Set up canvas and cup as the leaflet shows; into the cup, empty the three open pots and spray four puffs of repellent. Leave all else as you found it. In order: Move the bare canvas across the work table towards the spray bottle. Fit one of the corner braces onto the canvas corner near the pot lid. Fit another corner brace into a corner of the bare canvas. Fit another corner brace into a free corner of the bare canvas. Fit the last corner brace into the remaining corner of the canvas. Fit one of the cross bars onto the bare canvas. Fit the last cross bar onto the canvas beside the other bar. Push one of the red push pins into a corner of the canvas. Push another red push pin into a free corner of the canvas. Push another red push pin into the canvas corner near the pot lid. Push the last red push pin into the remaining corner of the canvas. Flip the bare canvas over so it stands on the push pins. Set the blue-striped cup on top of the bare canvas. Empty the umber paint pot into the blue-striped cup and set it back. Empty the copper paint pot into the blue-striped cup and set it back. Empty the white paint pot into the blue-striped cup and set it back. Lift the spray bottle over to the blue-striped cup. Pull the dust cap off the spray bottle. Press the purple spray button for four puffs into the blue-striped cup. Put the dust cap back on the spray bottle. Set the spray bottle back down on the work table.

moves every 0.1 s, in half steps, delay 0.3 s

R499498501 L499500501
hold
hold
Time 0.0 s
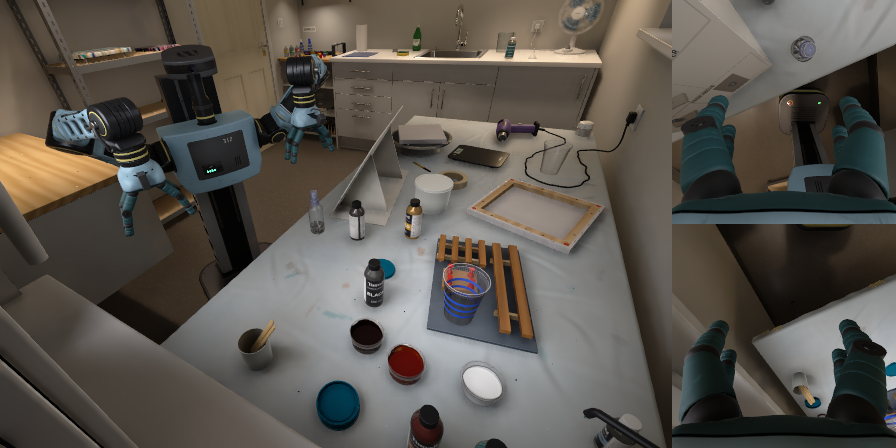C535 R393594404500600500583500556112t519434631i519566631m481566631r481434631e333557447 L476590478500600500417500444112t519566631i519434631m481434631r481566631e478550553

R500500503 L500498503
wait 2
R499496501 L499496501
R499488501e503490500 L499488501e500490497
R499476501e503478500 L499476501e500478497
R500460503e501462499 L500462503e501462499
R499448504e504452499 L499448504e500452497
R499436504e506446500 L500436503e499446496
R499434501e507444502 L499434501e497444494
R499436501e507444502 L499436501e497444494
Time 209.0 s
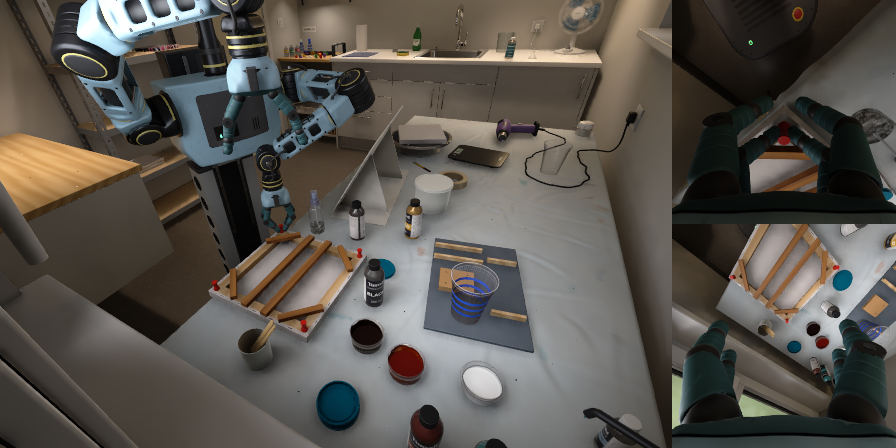C535 R465548390500600500598500518112t519434631i519566631m481566631r481434631e392508410 L448641457501600495597500525022t518519631i519481631m481490628r481510628e511551484

hold
hold
hold
Lm500502498r500498498
Lm500489498r500511499
Lm500491497r500509497
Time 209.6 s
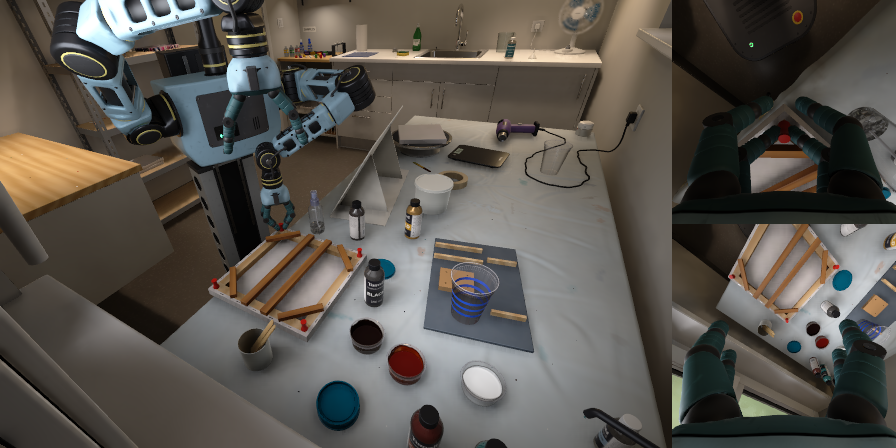C535 R465548390500600500598500518112t519434631i519566631m481566631r481434631e392507410 L448640457501600497597500525022t518519631i519481631m481490629r481511629e511549484

Lm500491497r500509497
Lm500490501r500509500
Lm500494503r500505503
Lm500497504r500502504
Lm500500503
hold
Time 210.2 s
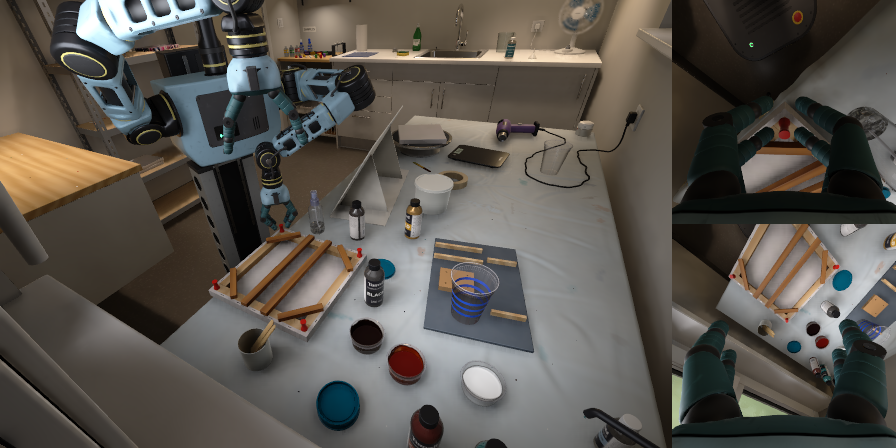C535 R465548390500600500598500518112t519434631i519566631m481566631r481434631e392507410 L448639457501600497597500525022t518519631i519481631m481480626r481521627e511549484

Lm500501501
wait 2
R500500503500492500500t500512500i500488500m500488500r500512500 L499458501
R501504504500484500500 L499420501
R501508504500470500500t500511500i500489500m500489500r500511500 L499408501
R503512506500462500500t500510499i500490499m500490499r500510499 L500424503
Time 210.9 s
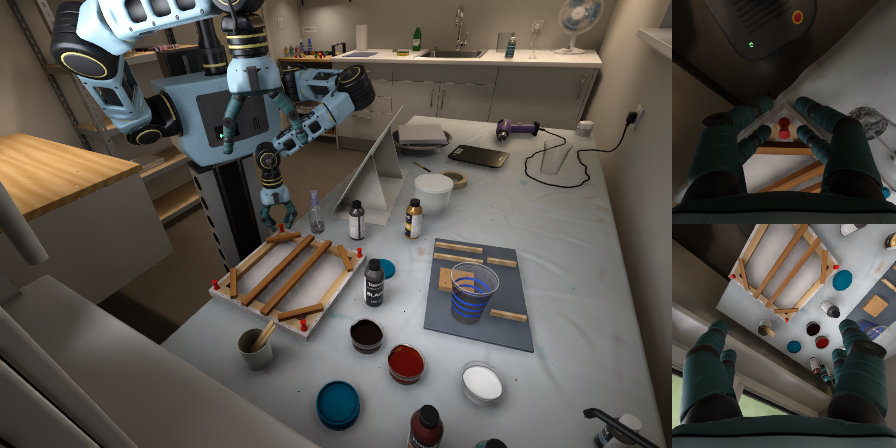C535 R465548390500600500598500518112t519434631i519566631m481566631r481434631e392507410 L448639457501600497597500525022t518519631i519481631m481477631r481523631e511549484

R504514504500454500500t500511500i500490500m500490500r500510500 L500456503
R506514503500452500500t500511500i500489500m500489500r500511500
R506514503500452500500t500512500i500489500m500489500r500511500e506510497 L500494500
R504514504500452500500t500512500i500489500m500489500r500511500
R503514506499452499500t500504500i500489500m500489500r500511500
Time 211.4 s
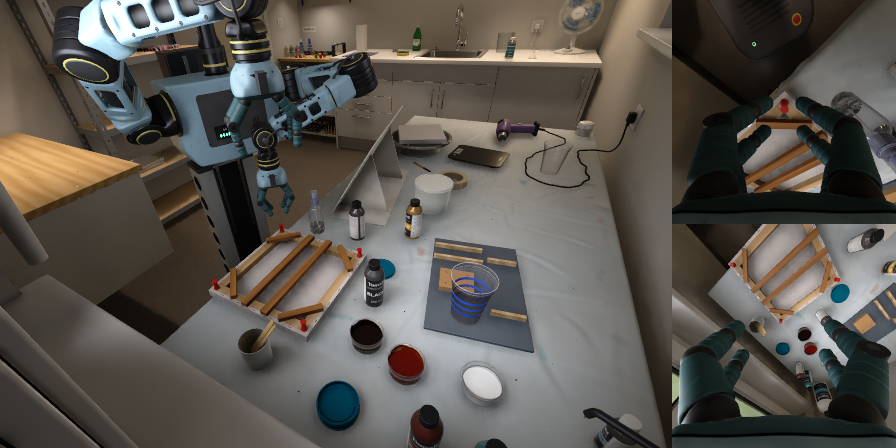C535 R466550391500600500591500541078t519454631i519548631m481548631r481452631e392509408 L448625457501600496597500525022t518519631i519481631m481477631r481523631e513542487

R503514506499452499500t500505500i500496500m500496500r500504500
R504514504500452500500i500495500m500495500r500505500
R506516503500452500500t500509498i500489498m500489498r500511498
R507522502500452500500t500501500i500498500m500498500r500502500
R507530502500452500500e507514490
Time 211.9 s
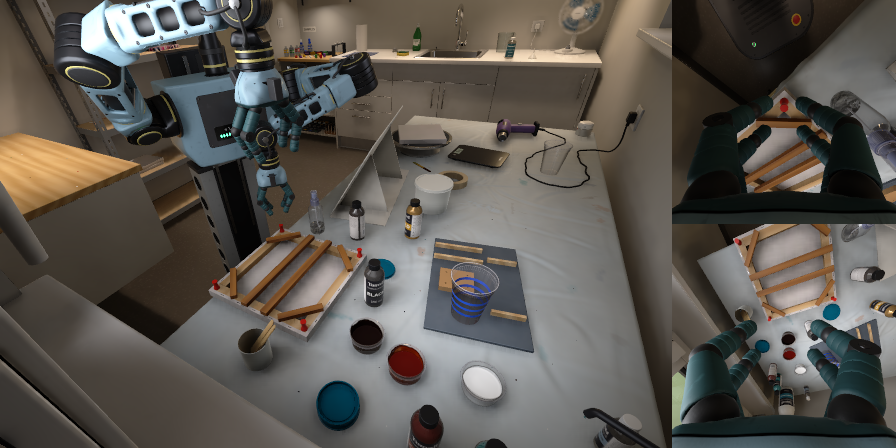C535 R467553391500600499572500569054t519465631i519536631m481536631r481464631e392511407 L448624457501600497597500525022t518519631i519481631m481477631r481523631e513541488

R508540500500452500500
R510548499500452500500i500502500m500502500r500498500
R510560496500452500500
R511568494500452500500
R513574493500454500500
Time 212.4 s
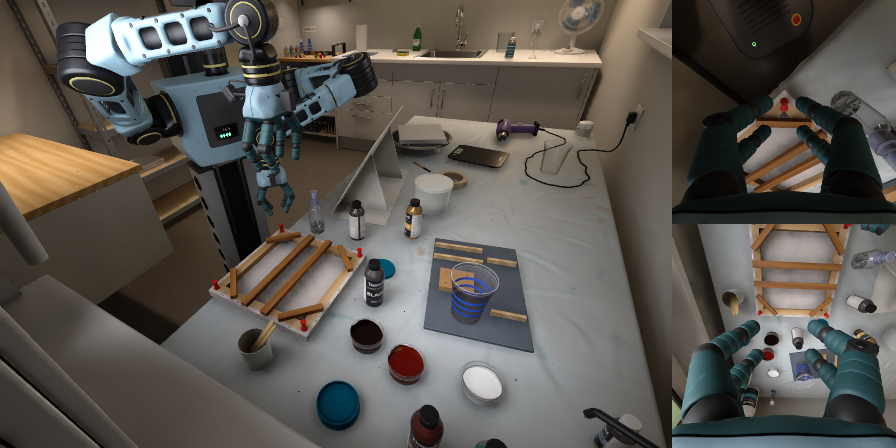C535 R469559391500600500544500590049t519467631i519533631m481533631r481467631e393514404 L448624457501600497597500525022t518519631i519481631m481477631r481523631e513541488

R516578493500452500500e514534486
R514578492499452499500e517534486
R514580492499452499500e516534487
R514580492499452499500e516538487
R514580492500454500500
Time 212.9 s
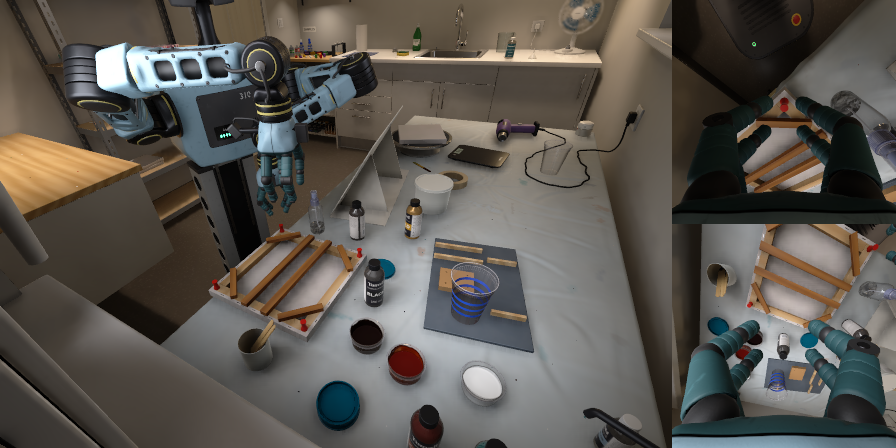C535 R471574389500600500511500599050t519467631i519533631m481533631r481467631e395521401 L448625457501600497597500525022t518519631i519481631m481477631r481523631e513541488

R514580492500452500500
R516578493500452500500
R516578493499452499500
R516578490499452499500e524542496
R516578490499452499500e524540499
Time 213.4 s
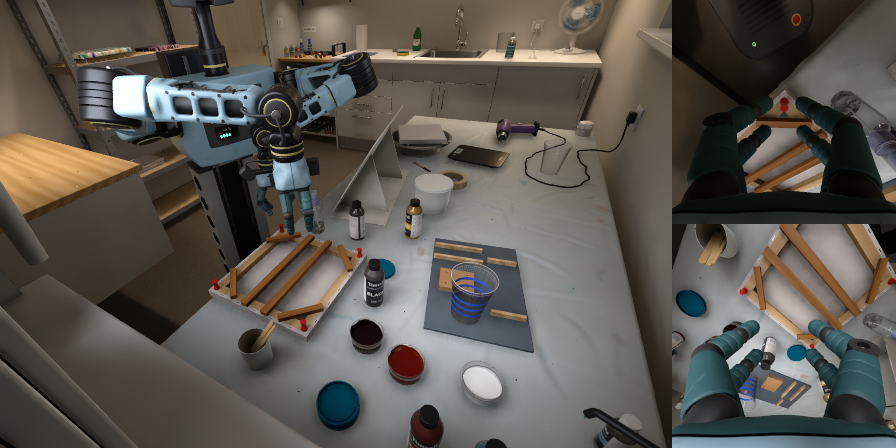C535 R475591387500600500476500597050t519467631i519533631m481533631r481467631e399529398 L448624457501600497597500525022t518519631i519481631m481477631r481523631e513541488

R516578487499452499500
R519576485499454499500
R519576482500454500500
R520574480500452500500
R520572480499452499500
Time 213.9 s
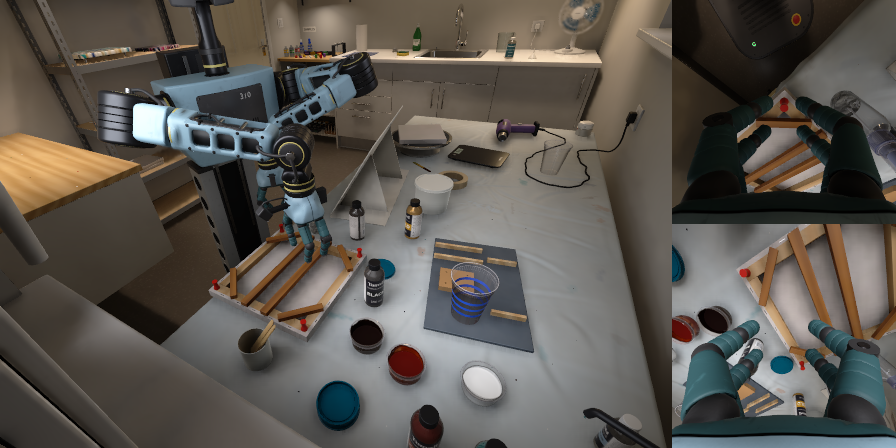C535 R478607385500600500444500583050t519467631i519533631m481533631r481467631e403537397 L448624457501600497597500525022t518519631i519481631m481477631r481523631e513541488

R520564480499456499500
R517556483499462499500
R511542486499472499500
R507530490499480499500
R504516496
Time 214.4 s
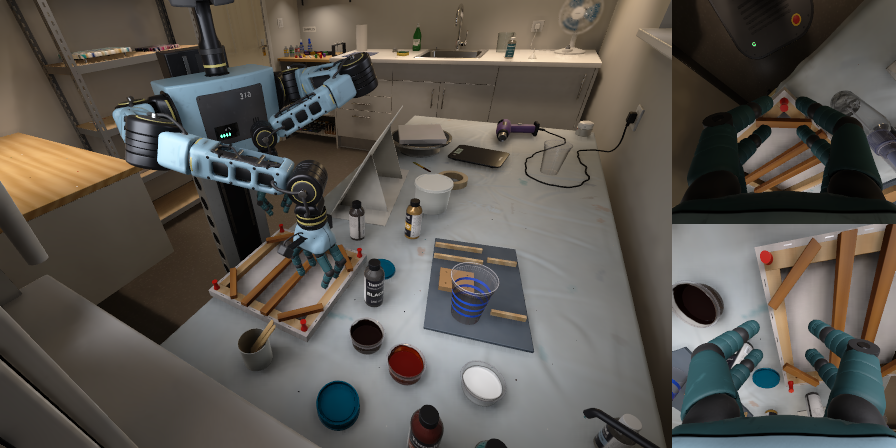C535 R483622380500600501420499560050t519467631i519533631m481533631r481467631e410549398 L448624457501600497597500525022t518519631i519481631m481477631r481523631e513541488

hold
hold
R499498501
hold
hold
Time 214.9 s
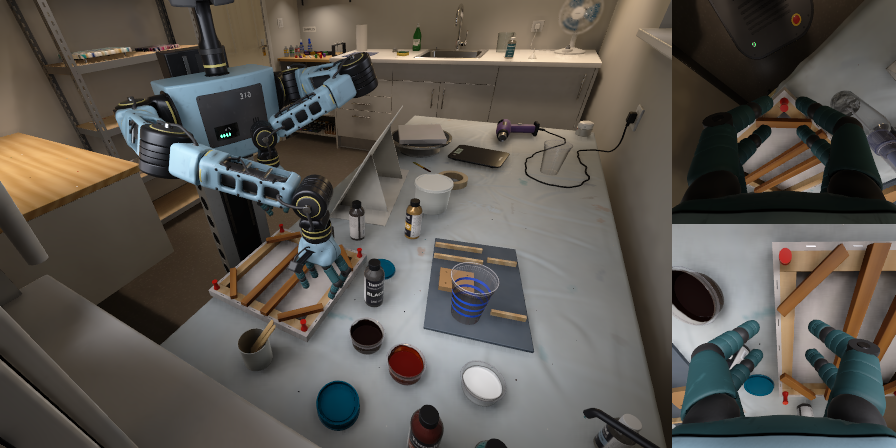C535 R484628378500600500414500551050t519467631i519533631m481533631r481467631e413554400 L448624457501600497597500525022t518519631i519481631m481477631r481523631e513541488

hold
R499514501
R500532503e513514510
R499560504
R499574504500502500500
R499570504
R499552501
R499534501
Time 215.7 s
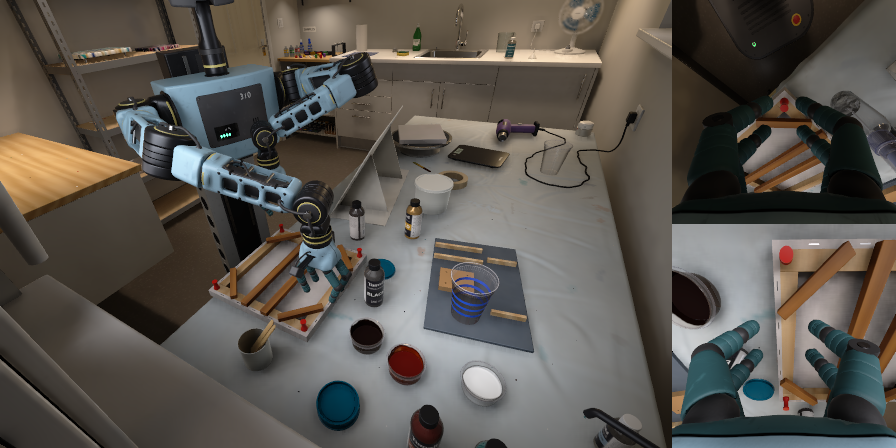C535 R484632378500600500414500551050t519467631i519533631m481533631r481467631e414556401 L448625457501600497597500525022t518519631i519481631m481477631r481523631e513542488

R499524501
R497518503
R497512503
R497506503
hold
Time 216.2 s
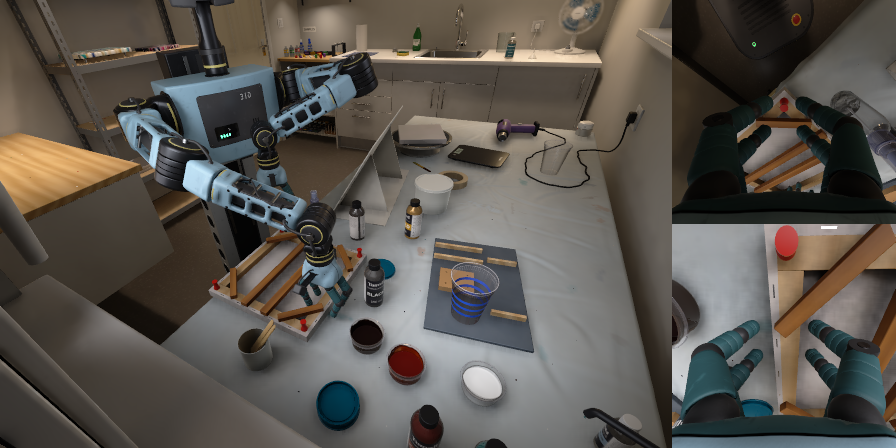C535 R484643378500600500414500552050t519467631i519533631m481533631r481467631e416563404 L448624457501600497597500525022t518519631i519481631m481477631r481523631e513542488

hold
Rt500505500i500495500m500495500r500505500
hold
Rt500505500r500505500
Rt500505500i500495500m500495500r500505500
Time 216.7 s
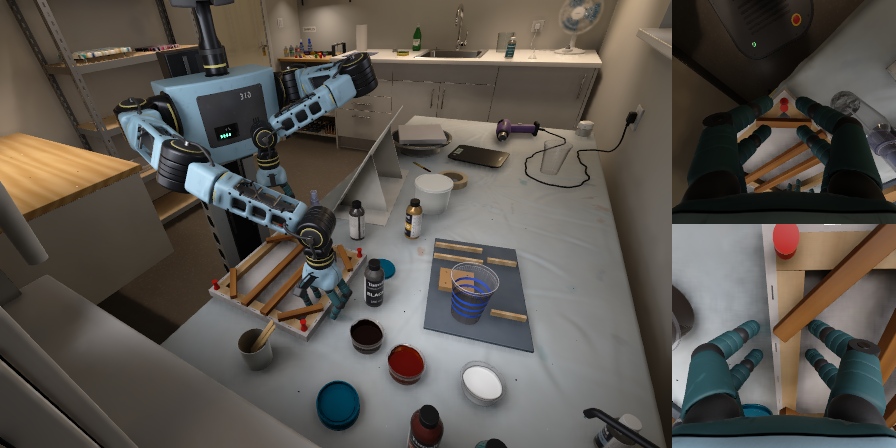C535 R484645378500600500414500552050t519467631i519533631m481533631r481467631e417564404 L448624457501600497597500525022t518519631i519481631m481477631r481523631e513542488

Rt500505500i500495500m500495500r500505500
Rt500506500i500495500m500495500r500505500
Rt500506500i500495500m500495500r500505500
Rt500506500i500495500m500495500r500505500
Rt500506500i500495500m500495500r500505500
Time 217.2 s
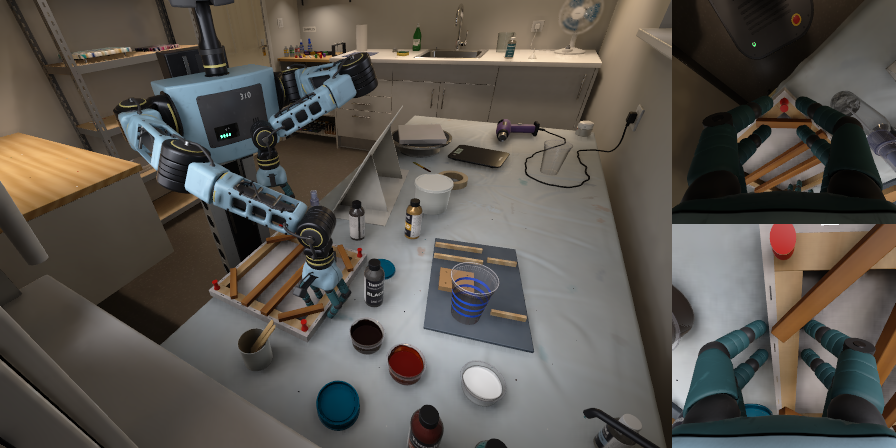C535 R484645378500600500414500552035t519476631i519527631m481527631r481475631e417564404 L448624457501600497597500525022t518519631i519481631m481477631r481523631e513542488

Rt500500499i500495500m500495500r500505500
R499502501i500495500m500498500r500505500
Rt500503499i500499499r500501499
R499502501t500519494i500477491m500476491r500524490
Rt500533484i500458474m500457474r500543472
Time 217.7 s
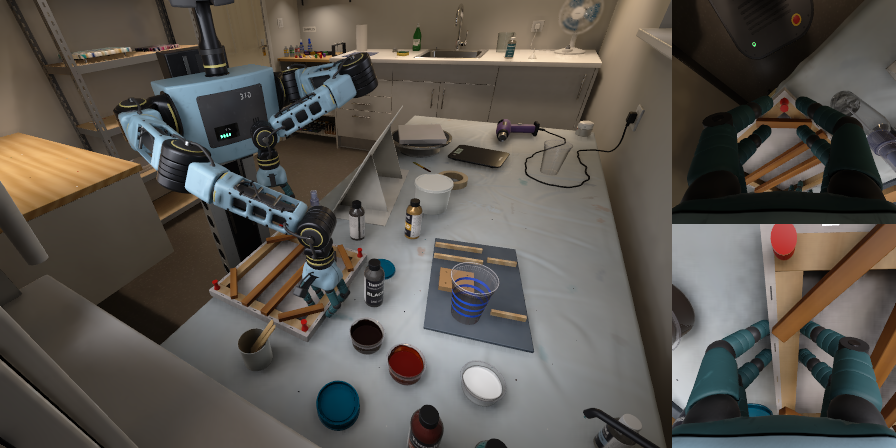C535 R484645378500600500414500552027t519480631i519523631m481523631r481480631e417564404 L448624457501600497597500525022t518519631i519481631m481477631r481523631e513542488

Rt500539474i500448457m500447456r500551455
Rr500549456
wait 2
R499478501496500493500 L503478506499502501500t500513500i500486500m500490500r500510500
R496454501490500484500 L510454510496506501500t500519500i500481500m500485500r500515500e518472530
R494416503483500474500 L518418516493510504500e529456556
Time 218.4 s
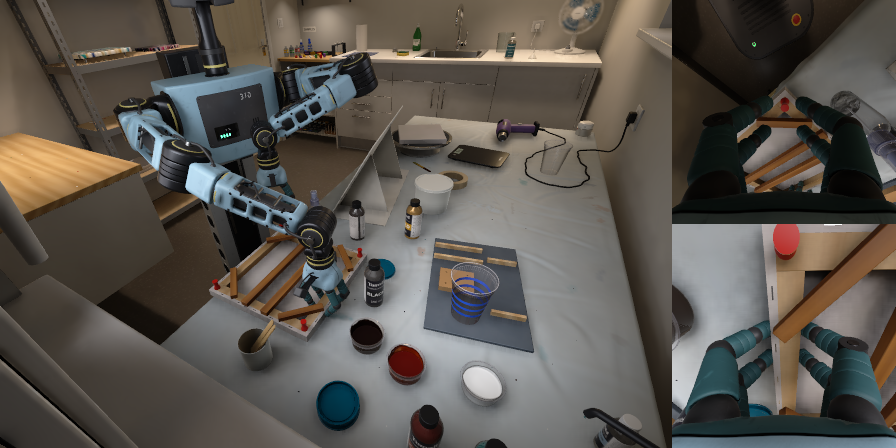C535 R484645379500600501414499551021t519483630i519521631m481521631r481483630e417564405 L448624457501600497597500525022t518519631i519481631m481477631r481523631e513542488

R489388506479500467500e414398444 L524392522490512507500m500491500r500509500e537450578
R489374508478500463500e407396454 L529376524490514507500e543454595
R487372510478500460500e408404466 L532372524489514508500e537460601
R487380510476500459500 L532370524489514508500
R484386510476500459500 L532370524490514507500
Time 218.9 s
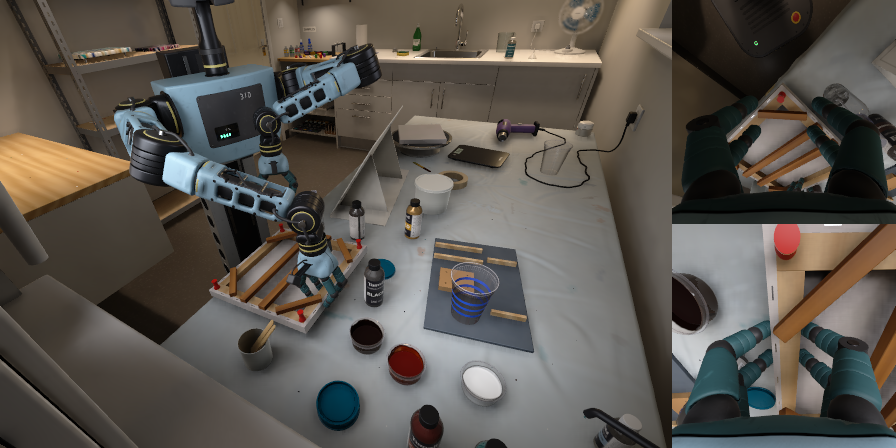C535 R484635378511599493415513551021t519484630i519521631m481521631r481484630e407554397 L451614459498600493598503521057t518537631i519464631m481464631r481536631e517536495

R483392511476500459500t500536476i500448456m500448455r500548457 L531370523490516507500
R483398511478500460500 L531370523490516507500
R483406511478500460500e426462499 L531368523491516508500e512490581
R483412511478500460500 L532368524491514508500e505488574
R481418513478500460500 L532368524490514510500e501490564
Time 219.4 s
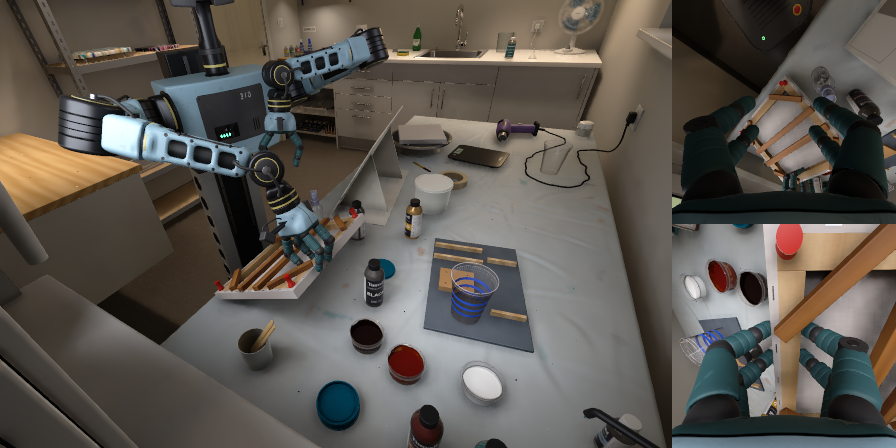C535 R482610379539589476424546546021t519484630i519521631m481521631r481484630e388536392 L458587463491599485599510511059t518538631i519463631m481463631r481538631e524529516

R480422514476500462500 L532368524489516508500e498492552
R480430514476500462500 L531368523489516508500e495490541
R480436514476500462500 L531368523490516507500
R480442514476500459500 L531368523490514507500
R480450514476500459500 L531368523490514507500
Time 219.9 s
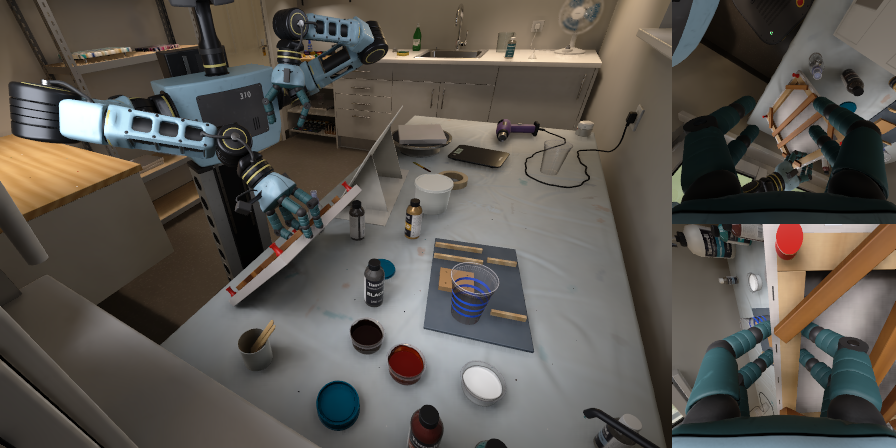C535 R479592381562569463441573535021t519484630i519521631m481521631r481484630e372531391 L464560467483596479599517499060t518538631i519463631m481463631r481538631e525527531

R480458514476500459500 L531370523489514508500e489478506
R479462512476500459500 L531370523489516508500e486474500
R477472514476500459500t500535477r500548458 L532370524489516508500e485470493
R477480514478500460500 L537378517490516507500e483470483
R480486514481498463500 L551420492490516501500e492484477
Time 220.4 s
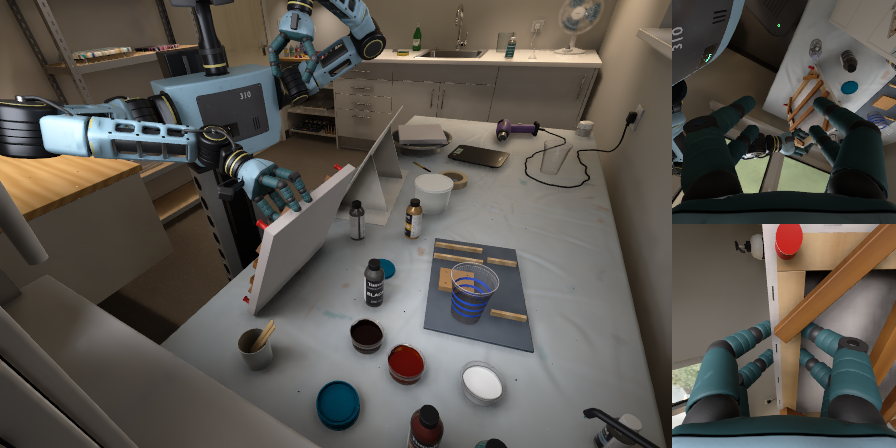C535 R476580383578540453465592520021t519484630i519521631m481522631r481484630e361538390 L471533472475593474597522487060t518538631i519463631m481463631r481538631e524524536

R484490513482498467500 L568474461489518494500e502502473
R487494510486498474500 L581522435489518489500e512520472
R491496508490500481500 L587550423490518484500e516528473
R494496506494500489500 L586562419492516483500e516530473
L584566420492516483500
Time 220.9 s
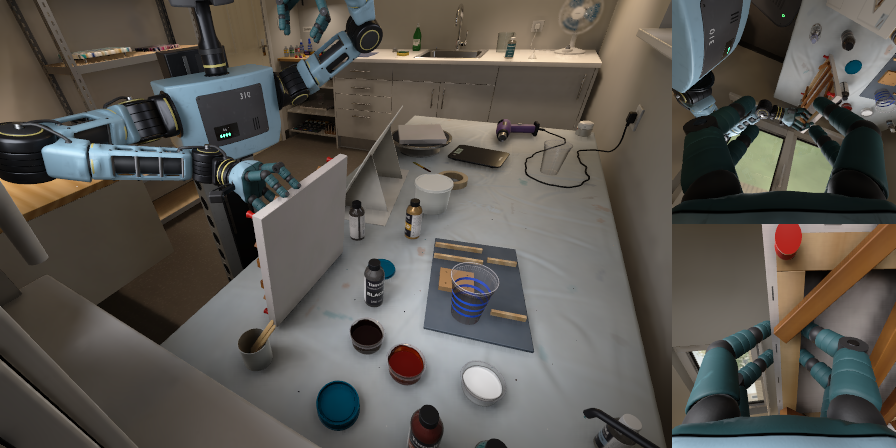C535 R472575386585510449492600505021t519484630i519521631m481522631r481484630e356548390 L480512472469590470594524474060t518538631i519462631m481463631r481538631e521520533

L583568419492516483500
R497498503501500499500 L584568418490516481500
L584568418490514481500
L586568419490514481500e506524466
L586568419490514481500e503522466
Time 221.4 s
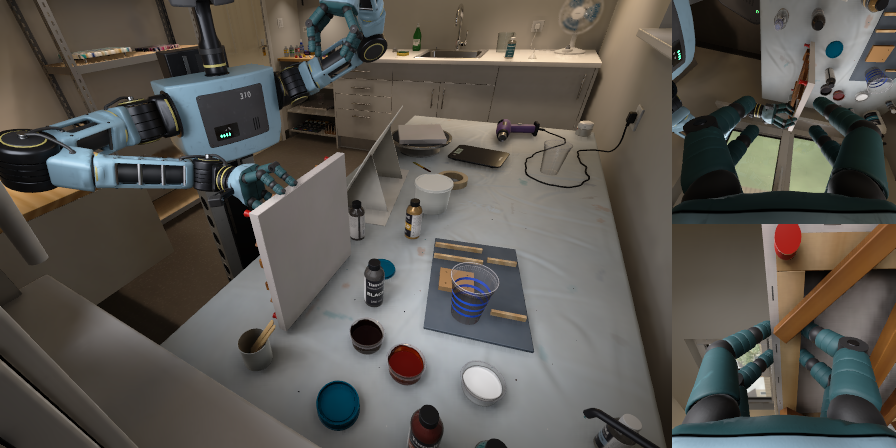C535 R471575386586500449500600500021t519484630i519521631m481522631r481484630e356551389 L498524455474591468591512461060t518538631i519462631m481462631r481538631e525526528

L580568419492516483500
L558568416496514482500
L525566411503510483500
L474558413513504482500
L432550419521500485500
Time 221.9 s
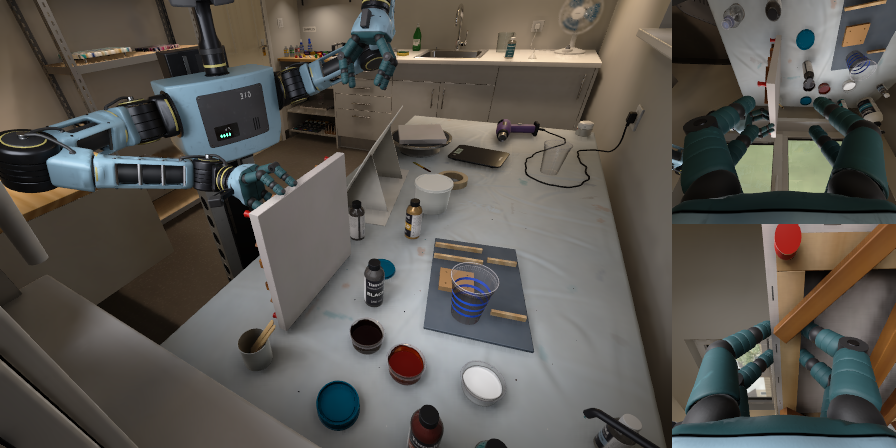C535 R471575387586500448500600500021t519484630i519521631m481522631r481484630e355551389 L515537438481592465587499450060t518538631i519462631m481462631r481538631e526531520

L401544424527498485500e445478397
L389542427530496488500e429478390
L386540426530496488500e414480389
Rt500535478i500448455 L389538429528496489500e400488386
L399534437526496489500e394494397
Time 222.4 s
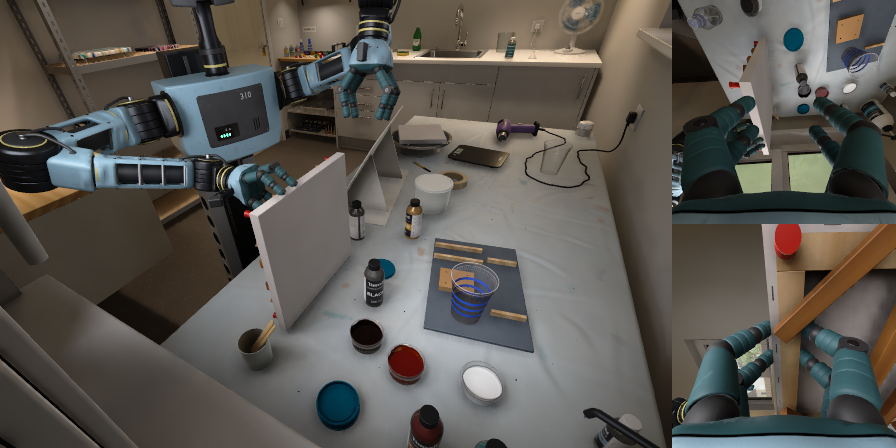C535 R471575386586500448500600500021t519484630i519521631m481522631r481484630e355551389 L511549421489596475584495446060t518538631i519462631m481462631r481538631e520531503

L413530445521496490500
L433522460516498493500
L451516473511500494500
L473510487
L489504497
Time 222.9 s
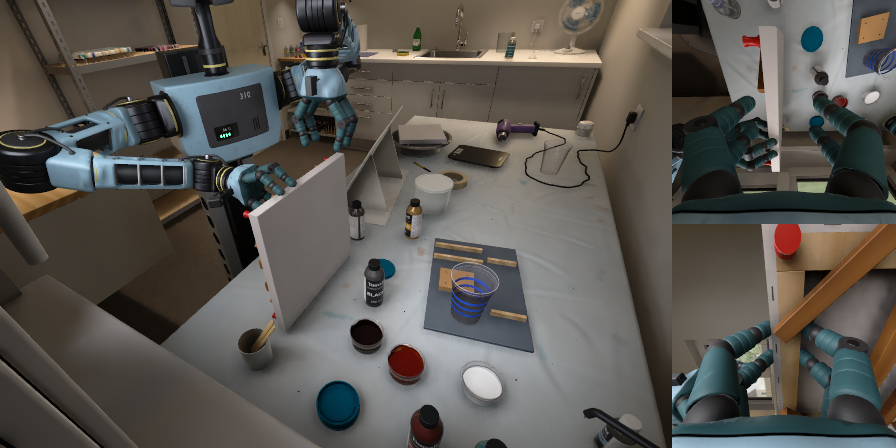C535 R471575386586500448500600500021t519484630i519521631m481522631r481484630e356551389 L489557407498600495586499448060t518538631i519462631m481462631r481538631e500528481

hold
hold
hold
hold
hold
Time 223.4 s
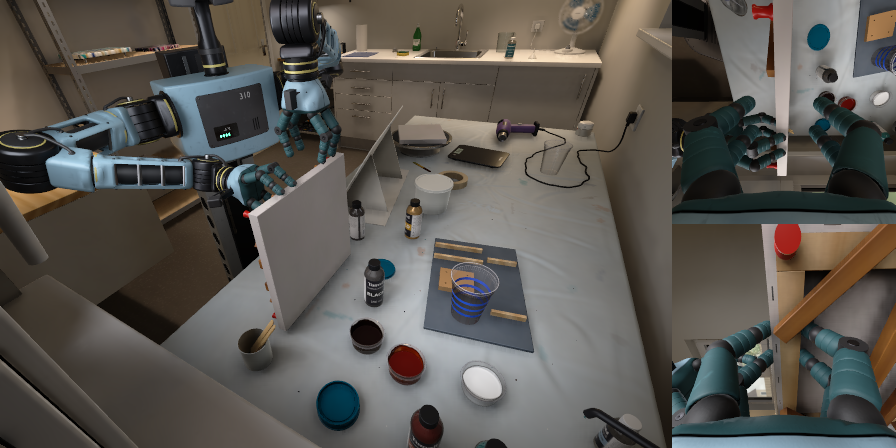C535 R471575386586500448500600500021t519484630i519521631m481522631r481484630e356551389 L483559403500600501586500448060t518538631i519462631m481462631r481538631e490529475

hold
hold
L500500508
hold
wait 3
Rt500535479i500448454m500448454 L500536503
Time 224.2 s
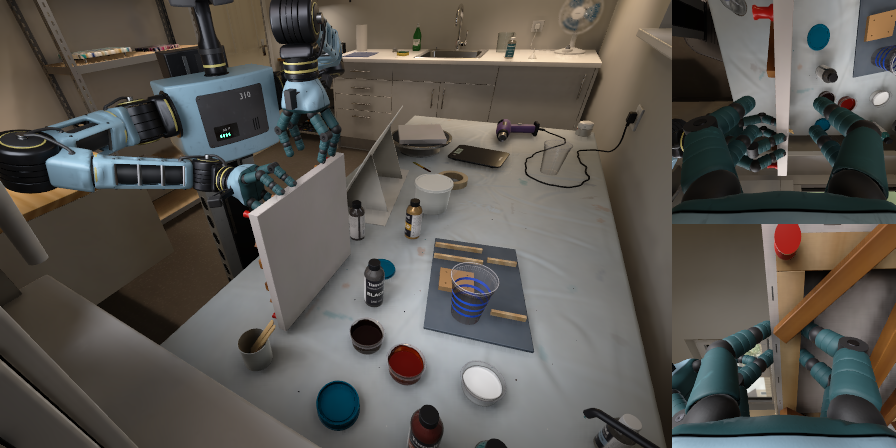C535 R471575386586500449500600500021t519484630i519521631m481522631r481484630e355551389 L483559403500600500586500448060t518538631i519462631m481462631r481538631e491528476

L500568503
L501582504
L500566506
L500544506
L497528506
hold
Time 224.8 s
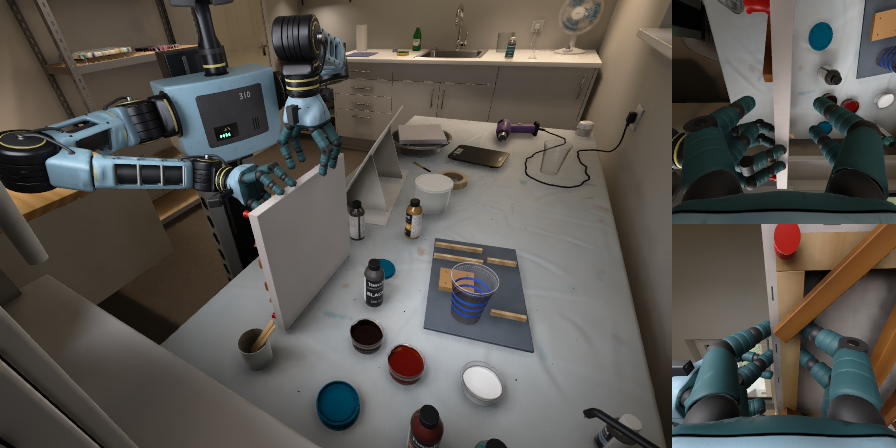C535 R470575386586500449500600500021t519484630i519521631m481522631r481484630e355551389 L483568403500600500586500448060t518538631i519462631m481462631r481538631e495533476

hold
hold
hold
Lt500495500i500505500m500505500r500495500
hold
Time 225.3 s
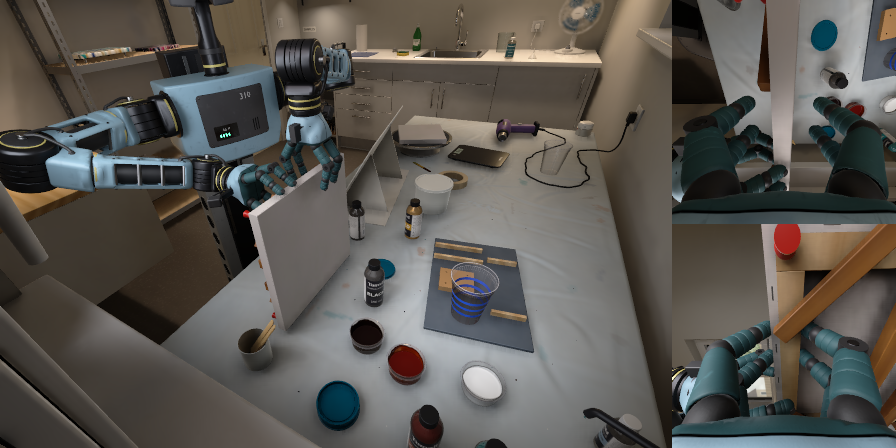C535 R470575386586500448500600500021t519484630i519521631m481522631r481484630e355551389 L483574403500600500586500448060t518538631i519462631m481462631r481538631e498536477

Li500505500m500505500r500495500
Lt500495500i500505500m500505500r500495500
Lt500495500i500505500m500505500r500495500
Lt500495500i500505500m500505500r500495500
Lt500495500i500505500m500505500r500495500
Lt500495500i500505500m500505500r500495500
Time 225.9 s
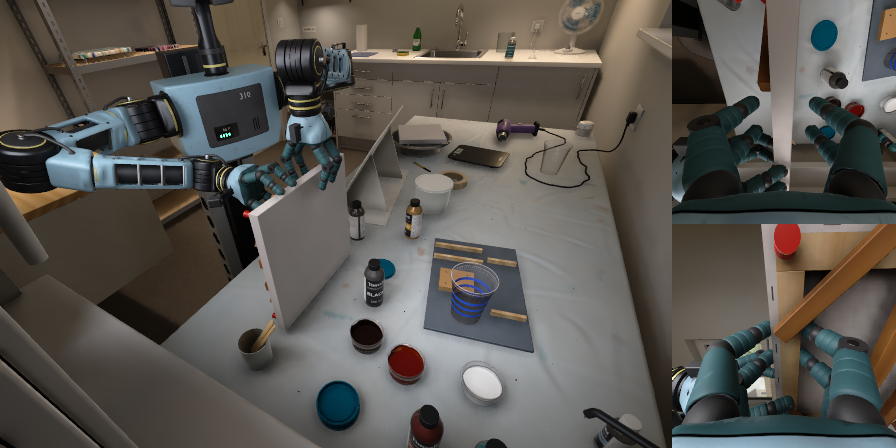C535 R471575386586500448500600500021t519484630i519521631m481522631r481484630e355551389 L483574403500600500586500448050t518533631i519467631m481467631r481533631e498536477

Lt500495500i500505500m500505500r500495500
Lt500495500i500505500m500505500r500495500
Lt500495500i500505500m500505500r500495500
Rt500534480m500448453r500547459 Lt500495500i500505500m500505500r500495500
Lt500495500i500505500m500505500r500495500
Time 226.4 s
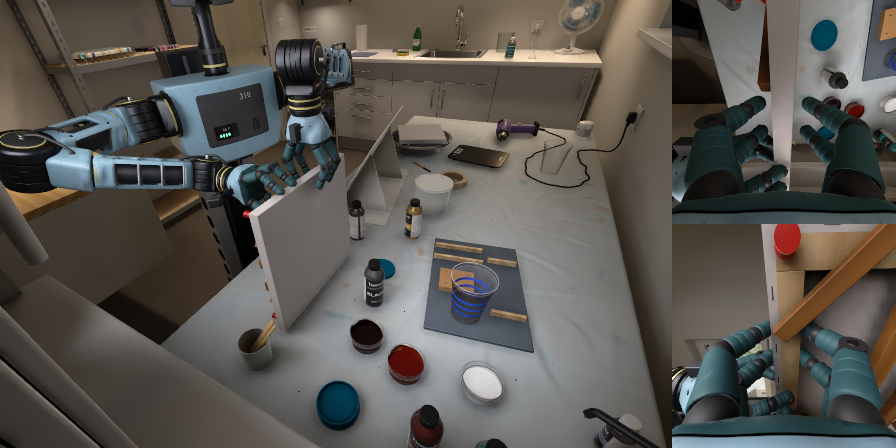C535 R471575386586500448500600500021t519484630i519521631m481522631r481484630e355551389 L483574403500600500586500448035t518525631i519474631m481474631r481526631e498536477

Lt500495500i500505500m500505500r500495500
Lt500495500i500505500m500505500r500495500
Lt500495500i500505500m500505500r500495500
Lt501500500i500499500m500500499r500495500
Lt500498499i500502499m500502499r500499499
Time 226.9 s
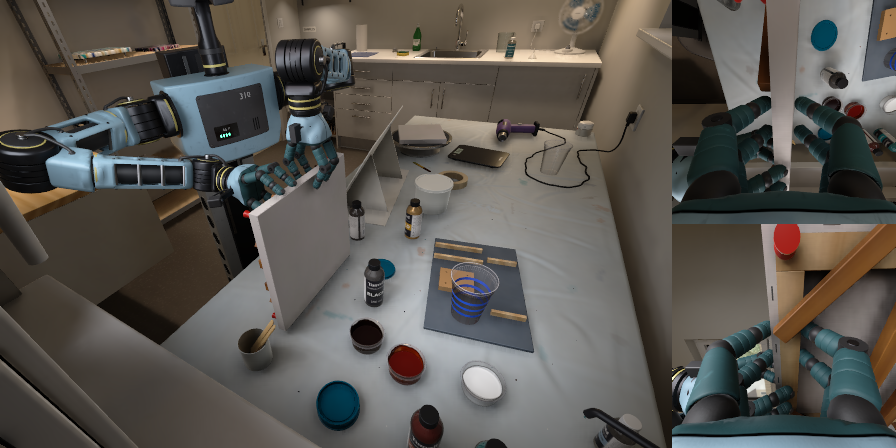C535 R471575386586500448500600500021t518483630i519521631m481521631r481484630e355551389 L483574403500600500586500448021t518518631i519481631m481481631r481519631e498536477

Lt500483492i500525488m500525488r500477489
Lt500469482i500544470m500543471r500459471
Lt500462473i500551454m500551454r500451455
hold
Lt500464474
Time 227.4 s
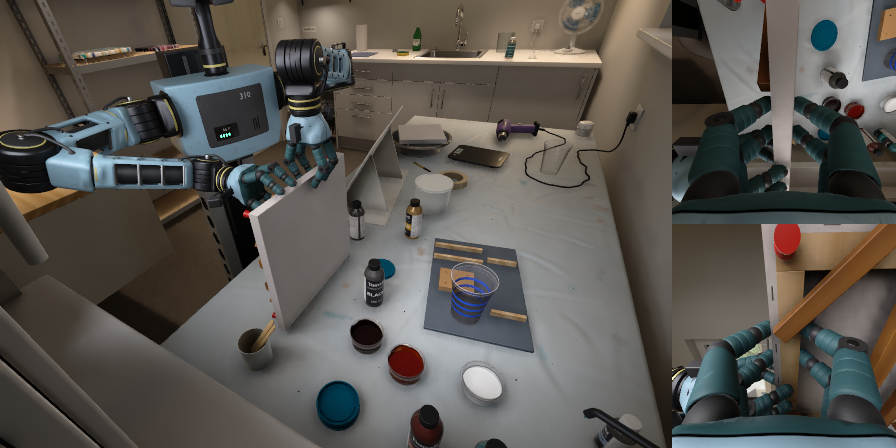C535 R471575386586500449500600500021t518484630i519521631m481521631r481484630e355551389 L483574403500600500586500448015t518515631i519484631m481484631r481515630e498536477

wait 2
Rt500519492i500467482m500466482r500529484
Rt500499500i500499500m500501500r500501500
Rt500498500i500502500m500502500r500498500
Rt500496500i500504500m500504500r500496500
Rt500488500i500509500m500509500r500488500
Rt500486500i500511499m500511499r500485500
Rt500490501i500510500m500509500r500489501
Ri500503500m500502500
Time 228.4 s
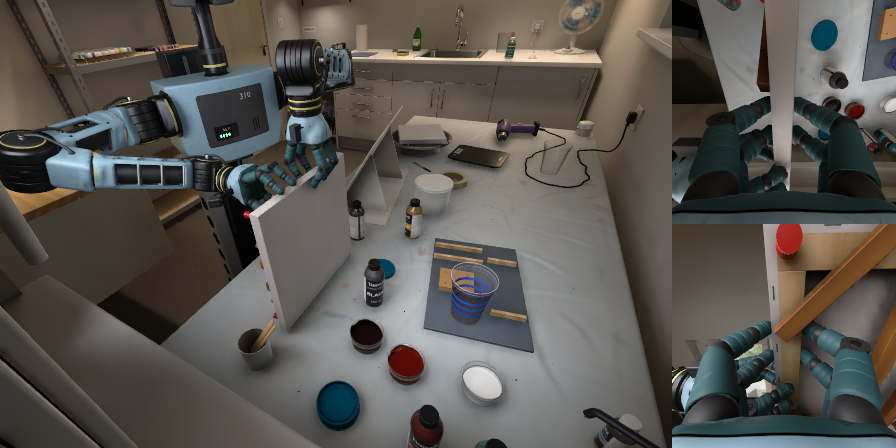C535 R471575386586500449500600500028t518481630i519525631m481525631r481482630e355551389 L483575403500600500586500448013t518514630i519484630m481485630r481514630e498536477

Ri500499500
Rr500499500
Ri500498500
Rm500499500
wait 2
R491498508 Lt500465475i500549454
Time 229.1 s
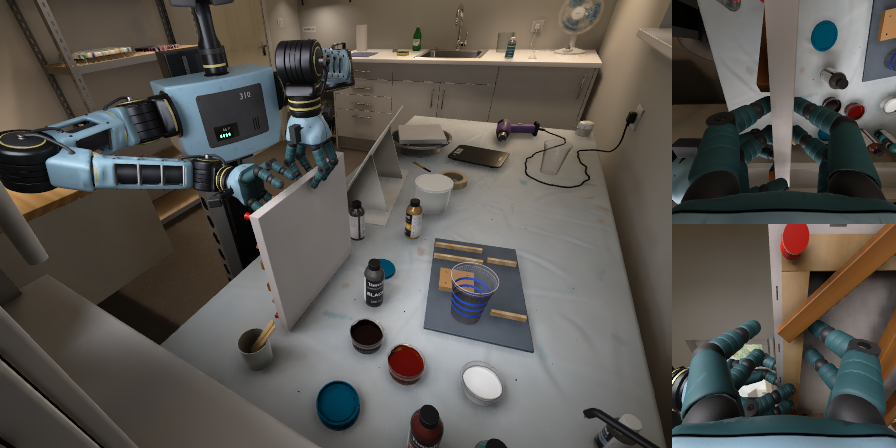C535 R471575386586500448500600500048t518468631i519532631m481533631r481468631e355551389 L483575403500600501586500448013t518513630i519484630m481485630r481514630e498536477

R477498517
R454500522499498501500
R436500523500494500500
R439500518500492500500
R460498511
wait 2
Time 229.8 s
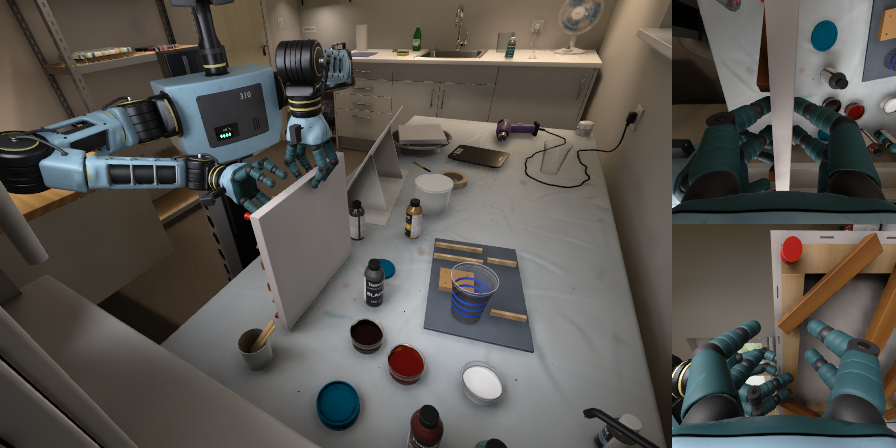C535 R463575389587500450500600500048t518468631i519532631m481533631r481468631e345553393 L483575403500600501586500448013t518514630i519484630m481485630r481514630e498536477

hold
R500498503
R496498501 L499496504
R486498491
R475498480
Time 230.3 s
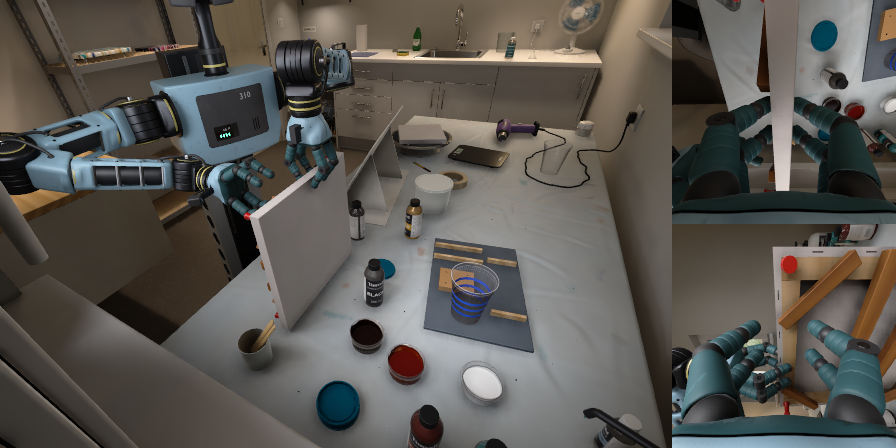C535 R460575390588500452500600501048t518468631i519532631m481533631r481468631e342553394 L483575403500600501586500448013t518514630i519484630m481485630r481514630e498536477

R458498460
R443498447
R431498436
R429498433 Lt500465476m500549454
R436498437
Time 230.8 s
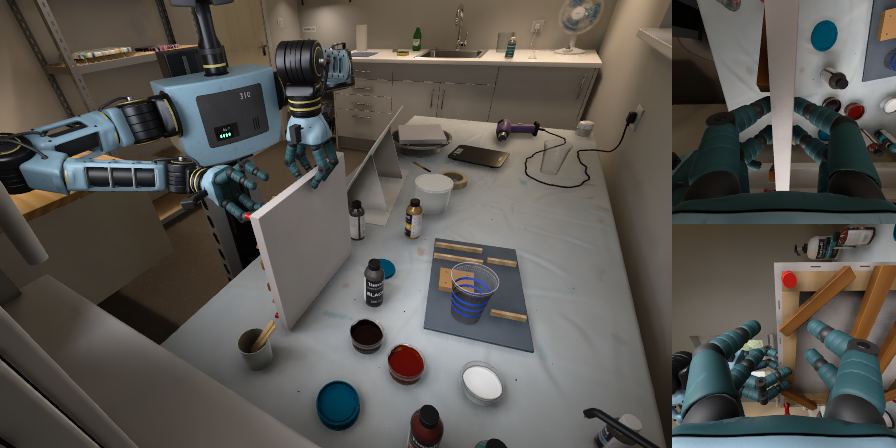C535 R457575387588500452500600501048t518468631i519532631m481533631r481468631e336554397 L483575403500600501586500448013t518514630i519484630m481485630r481514630e498536477

R444498446
R458498460
R468498473
R480498486
hold
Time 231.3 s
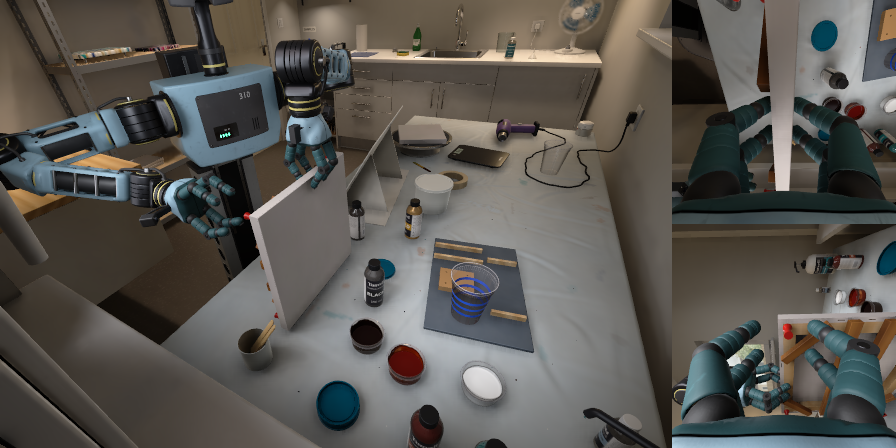C535 R443575373588500452500600501048t518468631i519532631m481533631r481468631e321558411 L483575403500600501586500448013t518514630i519484630m481485630r481514630e498536477

R499498501
hold
hold
hold
hold
